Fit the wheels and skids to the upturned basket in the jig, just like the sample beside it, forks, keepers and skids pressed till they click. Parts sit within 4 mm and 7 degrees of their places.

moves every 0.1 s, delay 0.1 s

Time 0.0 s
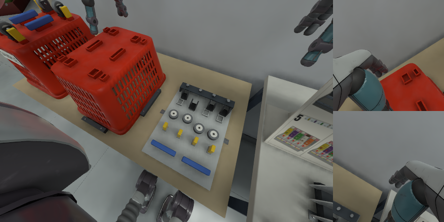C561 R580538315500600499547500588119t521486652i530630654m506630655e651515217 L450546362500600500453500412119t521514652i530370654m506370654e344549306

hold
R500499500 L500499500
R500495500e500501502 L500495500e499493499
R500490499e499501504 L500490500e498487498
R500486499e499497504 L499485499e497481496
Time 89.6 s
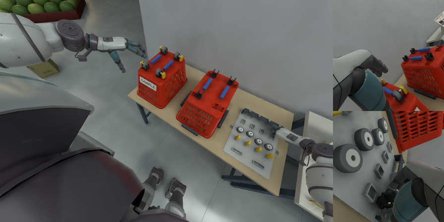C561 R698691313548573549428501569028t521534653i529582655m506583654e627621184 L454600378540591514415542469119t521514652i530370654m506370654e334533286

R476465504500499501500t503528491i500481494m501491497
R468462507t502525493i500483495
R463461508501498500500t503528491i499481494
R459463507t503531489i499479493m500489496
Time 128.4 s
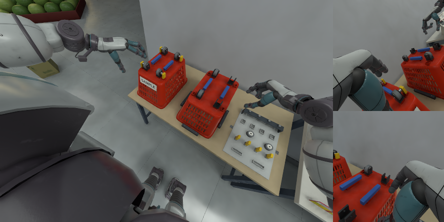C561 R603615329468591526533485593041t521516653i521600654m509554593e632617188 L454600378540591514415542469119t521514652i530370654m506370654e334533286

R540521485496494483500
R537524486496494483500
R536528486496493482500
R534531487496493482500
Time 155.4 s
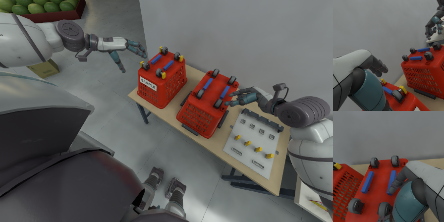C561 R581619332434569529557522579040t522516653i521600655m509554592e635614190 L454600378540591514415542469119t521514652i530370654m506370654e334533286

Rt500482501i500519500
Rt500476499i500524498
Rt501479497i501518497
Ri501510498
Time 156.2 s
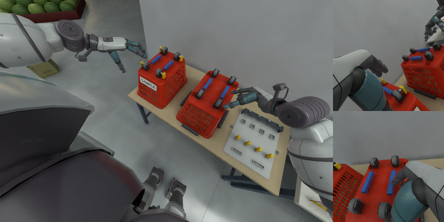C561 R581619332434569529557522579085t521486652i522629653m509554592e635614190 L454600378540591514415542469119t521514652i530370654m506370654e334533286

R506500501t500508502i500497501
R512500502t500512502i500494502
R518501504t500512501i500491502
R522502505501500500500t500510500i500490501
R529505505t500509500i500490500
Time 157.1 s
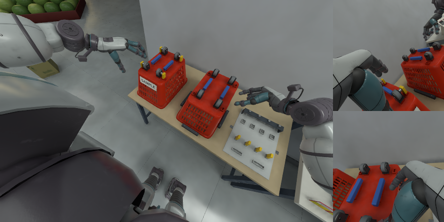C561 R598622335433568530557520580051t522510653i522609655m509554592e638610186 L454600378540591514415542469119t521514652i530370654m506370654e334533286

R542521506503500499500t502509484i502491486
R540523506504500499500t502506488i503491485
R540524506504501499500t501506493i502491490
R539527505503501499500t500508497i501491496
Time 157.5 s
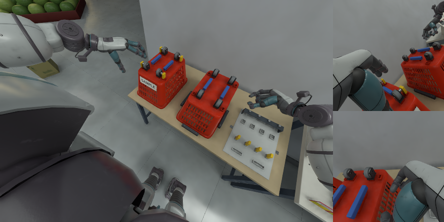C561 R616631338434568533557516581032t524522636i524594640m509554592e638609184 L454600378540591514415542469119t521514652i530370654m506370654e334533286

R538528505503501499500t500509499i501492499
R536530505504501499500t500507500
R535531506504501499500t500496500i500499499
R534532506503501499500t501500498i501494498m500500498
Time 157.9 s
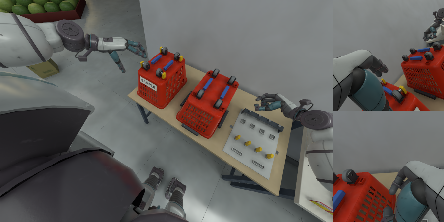C561 R630641340435567536558512581018t524531634i525584635m509554592e637611185 L454600378540591514415542469119t521514652i530370654m506370654e334533286

R533533506503501499500t500499499i500499500m500500501
R532534507503501499500t500503500
R531535507503501499500t500500501i500501501
R529536508503501498500t500504499i500496499m500500498
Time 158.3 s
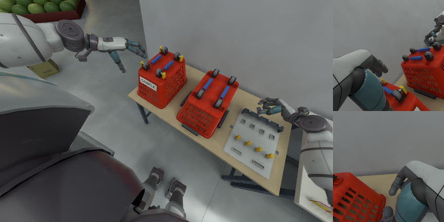C561 R646656343436565540558507581017t524531633i526582635m509554593e633616190 L454600378540591514415542469119t521514652i530370654m506370654e334533286

R526538508503501498500t500502500i500501500m499500500
R523535509503501499500t500502500
R520532509503501499500m500500501
R517530508
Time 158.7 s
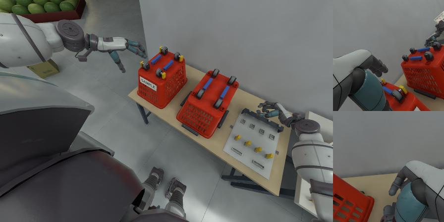C561 R658671347437564544559503581014t524533633i526582635m508554593e628622200 L454600378540591514415542469119t521514652i530370654m506370654e334533286

R513527507
R510522507
R507519506500500499500
R506515505
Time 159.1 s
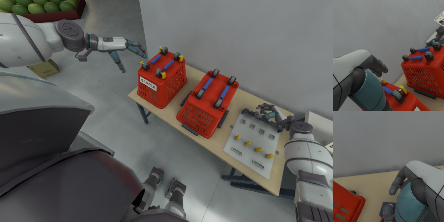C561 R664682350437563545559501581014t524534633i526583635m509554593e624626210 L454600378540591514415542469119t521514652i530370654m506370654e334533286

R504511504
R502506502500501499500
hold
hold
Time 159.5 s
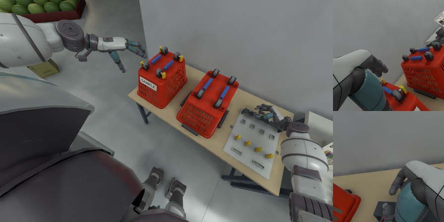C561 R666687351437564545559501581014t524534633i526583635m509554593e622627215 L454600378540591514415542469119t521514652i530370654m506370654e334533286

hold
hold
hold
R499502502
R498504504
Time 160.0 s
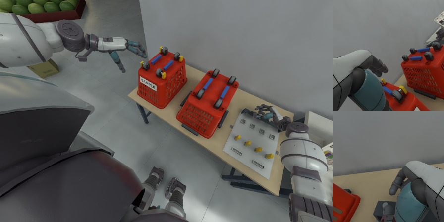C561 R666687351438564545559500581014t524534633i526583635m509554593e622627215 L454600378540591514415542469119t521514652i530370654m506370654e334533286

R495507506
R494509506
R493511506
R493510506
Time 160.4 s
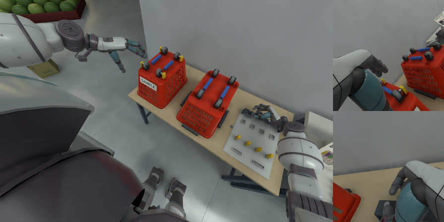C561 R664689353438564545559500581014t524534633i526583635m509554593e621628217 L454600378540591514415542469119t521514652i530370654m506370654e334533286

R494508505
R496506503
R499503501500499500500
hold
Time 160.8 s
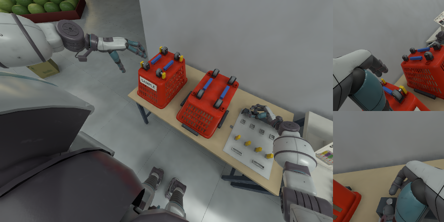C561 R662693355438564545559500581014t524534633i526583635m509554593e619629220 L454600378540591514415542469119t521514652i530370654m506370654e334533286

R500500500
hold
Rt500501500i500499500
R500500500501501500500t500505500i501495500
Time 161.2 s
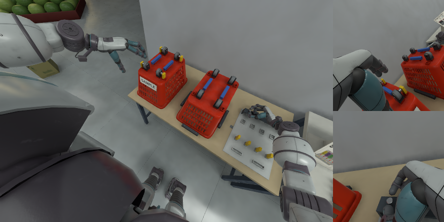C561 R661694355438564545558500581014t524534633i526583635m509554593e619629220 L454600378540591514415542469119t521514652i530370654m506370654e334533286

R500501499
Ri500495500
Ri500496500
Ri500496500
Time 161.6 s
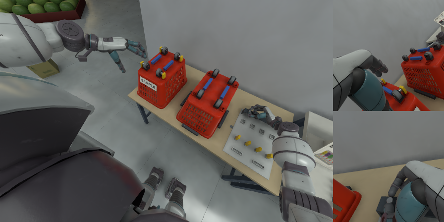C561 R661694355438564546559499581007t524539633i526577635m509554593e618629220 L454600378540591514415542469119t521514652i530370654m506370654e334533286

Rt500501500i501496500
Rt500503500i501496500
Rt500504500i501496500
Rt500501499i500499499
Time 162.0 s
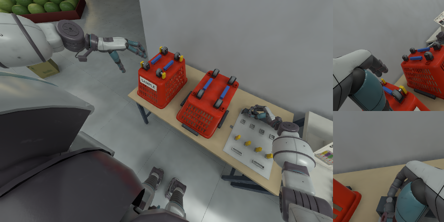C561 R661694355438564546559499581003t525540633i527573635m509554593e618629220 L454600378540591514415542469119t521514652i530370654m506370654e334533286

Rt500502498i500498498m500500497
R500500500t500504497i500496497m500499496
R500494500t500504498m500500496
R500486500t500503499i500497499m500500496e507496492
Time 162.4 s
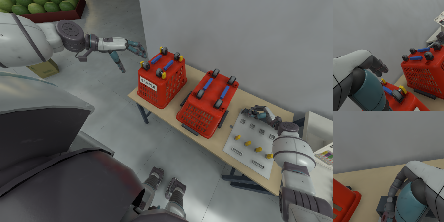C561 R661694355438564546559500581002t524541632i527573634m509554590e618629220 L454600378540591514415542468119t521514652i530370654m506370654e334533286

R500476500t500502500i500498500m500500496e510493487
R500469500m500500496e512491485
R497460502499499498500m500500496
R495454504497499496500t501503499i501497499
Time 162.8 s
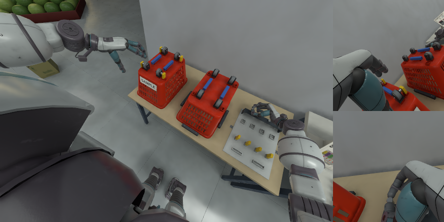C561 R661683355438564546559500581003t524540633i527573635m509554584e622627215 L454600378540591514415542469119t521514652i530370654m506370654e334533286

R489449509494499493500t501504499i501496498m500501497
R483448512491498491500m500501497
R476448516489497488500t501505498i501495498m500501497
R472451519488497487500
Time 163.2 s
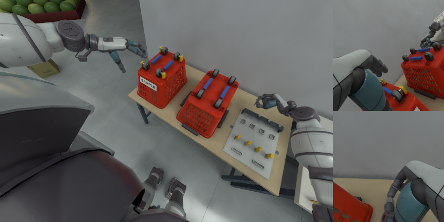C561 R657665358444573539558501582003t524541633i527572635m509555581e632618209 L454600378540591514415542469119t521514652i530370654m506370654e334533287

R469454522487498486500t501506498i501494498
R467456523487498486500
R464459525487498486500
R462461526487497486500
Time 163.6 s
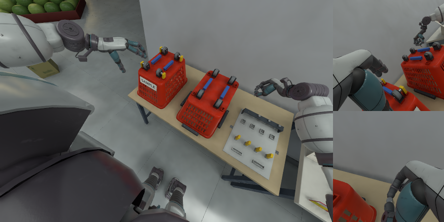C561 R643644367461590521556504583002t524541633i527572635m509556579e638608217 L454600378540591514415542469119t521514652i530370654m506370654e334533286

R460464527487497485500
R458466528487497485500
R456469529486497486500
R455471530486497486500e484475565
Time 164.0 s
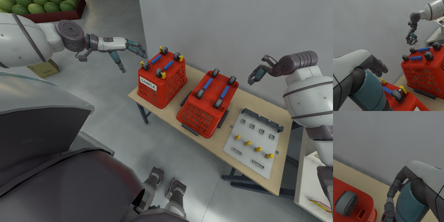C561 R627630377481598504554508584002t524541633i527572635m509556579e637602238 L454600378540591514415542469119t521514652i530370654m506370654e334533287

R454474530486497485500e479473566
R453477530486497485500e473473566
R451480530486497486500e467473565
R450483531486498486500e461471564
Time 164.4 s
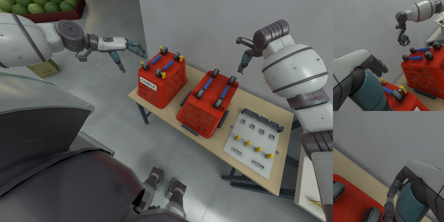C561 R609620389502599484554513583002t524541633i527572635m509556579e628591264 L454600378540591514415542468119t521514652i530370654m506370654e334533286

R449486531486498485500
R449489531487497485500
R448496530487496485500
R448502529487497486500
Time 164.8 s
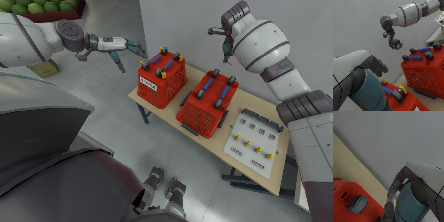C561 R590614401522591466555517582002t524541633i527572635m509556579e610580290 L454600378540591514415542468119t521514652i530370654m506370654e334533286

R449513527488497487500e433478543
R454522523489497488500e438476535
R466531515492498491500e452481524
R479536507495498495500e468490514
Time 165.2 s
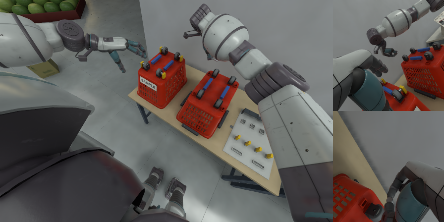C561 R571619410540578452556521581002t524541633i527572635m509556579e584570308 L454600378540591514415542468119t521514652i530370654m506370654e334533286

R491534501498499498500e485498505
R497528497e495505500
R500524496500500500500e500510497
R501517497t501504499i500495498m500500499e502509497
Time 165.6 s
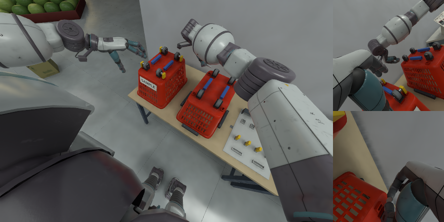C561 R568633411543575450556522580002t524541633i527572635m509556579e574568312 L454600378540591514415542469119t521514652i530370654m506370654e334533286

R500509498t501503499i500497498e503505498
Rt501502499m500500502e502501498
R500500500m500499504
Ri500497499
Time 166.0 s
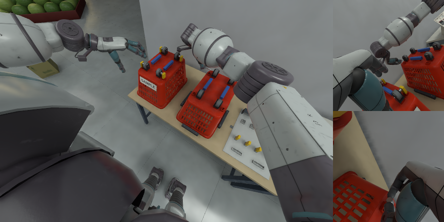C561 R568635410543575450556521580003t525540633i527572635m509556580e574570311 L454600378540591514415542469119t521514652i530370654m506370654e334533286

Ri500498499m500500502
R503500498
R506500496
R508501494500501499500
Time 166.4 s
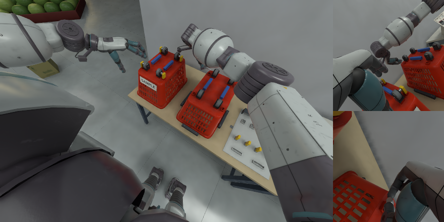C561 R569636409543575450556521580003t525540633i527572635m509555583e575570311 L454600378540591514415542469119t521514652i530370654m506370654e334533286

R508501494
R506500495
R505500497499500500500
R504501497
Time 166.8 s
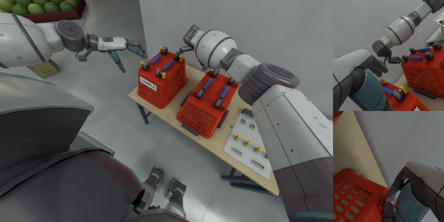C561 R571636407543575450556521580003t525540633i527572635m509555583e578571310 L454600378540591514415542469119t521514652i530370654m506370654e334533286

R504501497
hold
hold
hold
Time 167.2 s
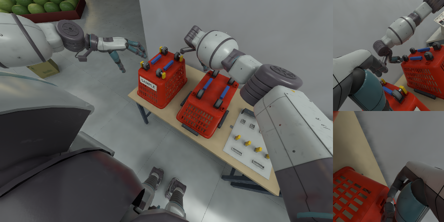C561 R573636406543574449556522580003t525540633i527572635m509555583e580571309 L454600378540591514415542469119t521514652i530370654m506370654e334533286

hold
hold
R502500499
R504500498
R506500496
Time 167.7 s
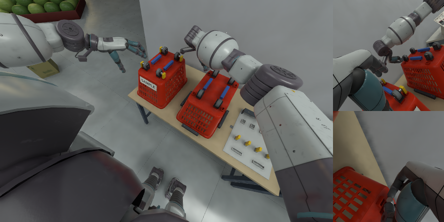C561 R573636406543574449556522580003t525540633i527572635m509555583e580571309 L454600378540591514415542469119t521514652i530370654m506370654e334533286

R507499495
R508499494
R509499494
R507500494
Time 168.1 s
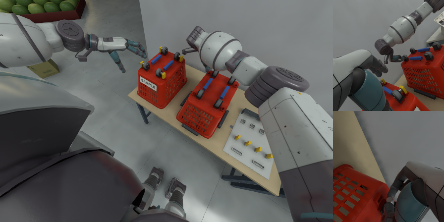C561 R576636404544574449556521580003t525540633i527572635m509555583e584572307 L454600378540591514415542469119t521514652i530370654m506370654e334533286

R507500495
R504500497
R503499498
hold
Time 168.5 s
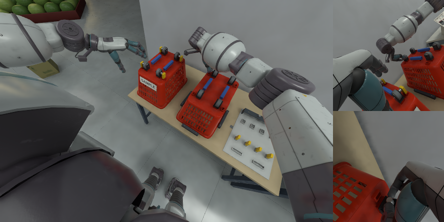C561 R578636402543574449556522580003t525540633i527572635m509555583e588572306 L454600378540591514415542469119t521514652i530370654m506370654e334533286

Rt500503499m500500501
Rt500504499i501496499
Rm500500499
Ri501497499m500500498
R500500500t500501499i500499499m500500499
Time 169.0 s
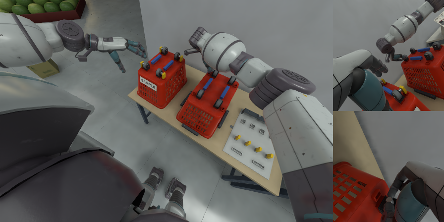C561 R579636402543574449556522580003t525541633i527572635m509555583e588572306 L454600378540591514415542469119t521514652i530370654m506370654e334533286

Rt500499500i499500500m500500501
Ri500501500
R500500500t500499500i500501500
Rt500498500i500502500
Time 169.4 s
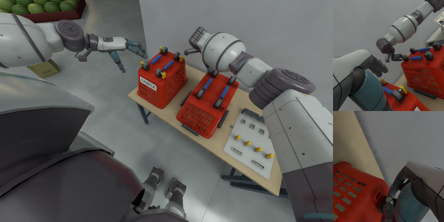C561 R579636402543574449556522580004t525539634i527573636m509555583e588572306 L454600378540591514415542469119t521514652i530370654m506370654e334533286

Rt500496500i499503500
Rt500494500i499508500m500499503
Rt500493501i499509500m500499506
Rt499496500m500500507
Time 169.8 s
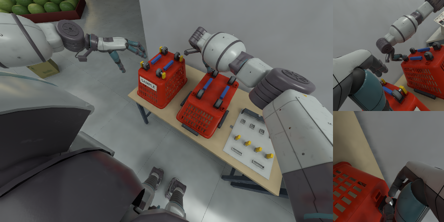C561 R579636402543574449556522580012t525534633i526580636m509554585e588572306 L454600378540591514415542469119t521514652i530370654m506370654e334533286

Rt499499500m500500506
R499499500t499502499i500499499
R495497503i500499500m500500502
R490494508i500499500
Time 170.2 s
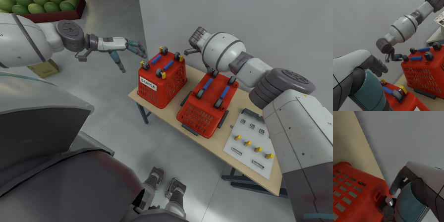C561 R578636402543574449556522580015t524533633i526583635m509554592e588572306 L454600378540591514415542469119t521514652i530370654m506370654e334533286

R483490512
R482485514501500501500
R493478507503500502500e502487503
R511473496505501504500e529487492
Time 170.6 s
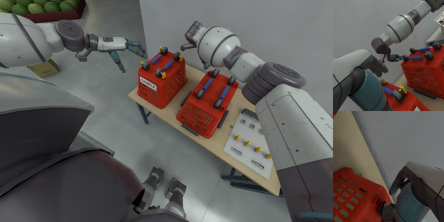C561 R572631407542575450556522580014t524534633i526583635m509554593e581570309 L454600378540591514415542468119t521514652i530370654m506370654e334533286

R532477483508501508500e557495476
R547485472510502512500e572505461
R554493466511503514500e576512450
R553497466512503515500e570515444
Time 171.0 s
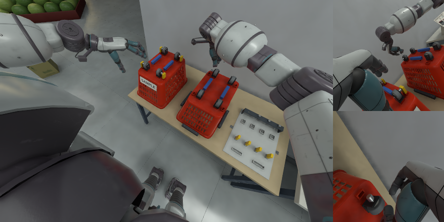C561 R585623400532585459555518581014t524534633i526583635m509554593e601568301 L454600378540591514415542469119t521514652i530370654m506370654e334533286

R552501467512503515500e563517440
R551503467512502515500e556516437
R551507466512502514500e550516435
R552509466512503514500e544516433
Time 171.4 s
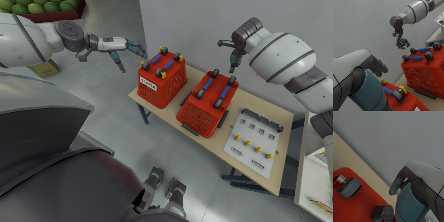C561 R605624387512596475554515583014t524534633i526583635m509554593e628574276 L454600378540591514415542469119t521514652i530370654m506370654e334533286

R552512466512503515500e538516431
R551514467512502515500e532515430
R550517467513502515500e526514430
R549520468513503515500e521512432
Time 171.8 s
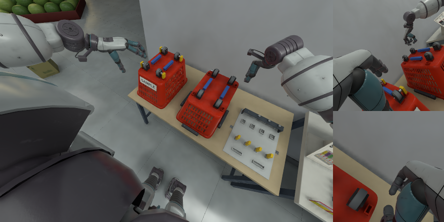C561 R625629375492599492554511583014t524534633i526583635m509554593e643580249 L454600378540591514415542469119t521514652i530370654m506370654e334533286

R548522468513503515500e517510435
R548525469513502515500
R547529470513502514500
R545530471513502514500
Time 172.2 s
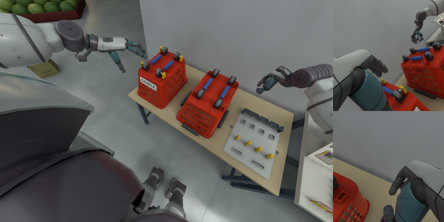C561 R641637364474596507555508583014t524534633i526583635m509554593e650584223 L454600378540591514415542469119t521514652i530370654m506370654e334533286

R543534472513502515500
R541537473513502515500
R539541475513503515500
R538543477513503514500
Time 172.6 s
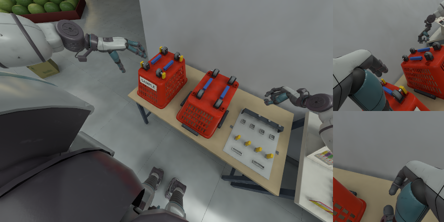C561 R658650354456586524555505583014t524534633i526583635m509554593e650589206 L454600378540591514415542469119t521514652i530370654m506370654e334533286

R535546479513503513500
R531548482512503512500
R524547485509502510500
R519542488506502507500
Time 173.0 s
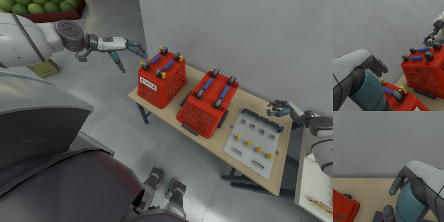C561 R673669345440569541558501582014t524534633i526583635m509554593e643603202 L454600378540591514415542469119t521514652i530370654m506370654e334533286

R514535492504502503500
R510530495502501501500e489513516
R506524497e493507515
R505519497
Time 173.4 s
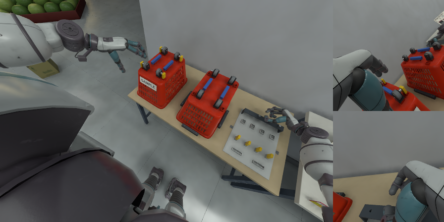C561 R679683342438564545559500581014t524534633i526583635m509554593e635613209 L454600378540591514415542469119t521514652i530370654m506370654e334533286

R502512498
hold
hold
hold
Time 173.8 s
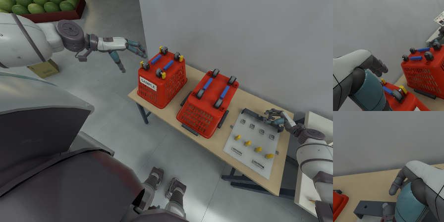C561 R680687342438564545559500581014t524534633i526583635m509554593e634615212 L454600378540591514415542469119t521514652i530370654m506370654e334533286

R499502501
R498504503500500501500
R496507505
R494509506
